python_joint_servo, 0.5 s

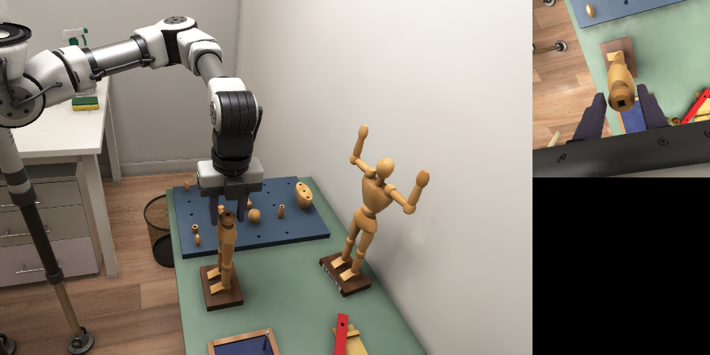R joints -38 100 87 117 80 88 2, 646 -152 980, 0 0 -100, 99 16 0, 41. Torso joints 667. Base. Camera 600 -674 1457, 17 80 -58, 99 -13 11
arm.servo_j([-0.670, 1.737, 1.523, 2.038, 1.401, 1.540, 0.039])
arm.gripper.move(0.041)
torso.move(0.667)
base.move(0.000, 0.000, 0.000)

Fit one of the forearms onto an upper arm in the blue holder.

arm.servo_j([-0.673, 1.763, 1.486, 2.025, 1.361, 1.566, 0.048])
